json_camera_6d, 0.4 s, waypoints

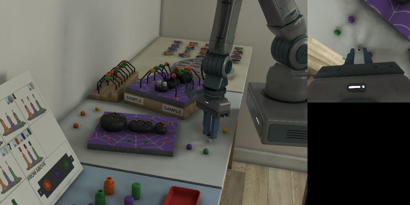R 177 95 1395, -5 93 37, -51 -34 79, 26. Base. Camera 1419, 5 -93 -36
{"arm": {"position": [0.177, 0.095, 1.395], "rotation": [-0.856, 0.152, -0.493, -0.514, -0.337, 0.789], "gripper": 0.026}, "base": [0.000, 0.000, 0.000]}

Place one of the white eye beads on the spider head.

{"arm": {"position": [0.176, 0.110, 1.401], "rotation": [-0.856, 0.149, -0.495, -0.514, -0.335, 0.789], "gripper": 0.026}, "base": [0.000, 0.000, 0.000]}
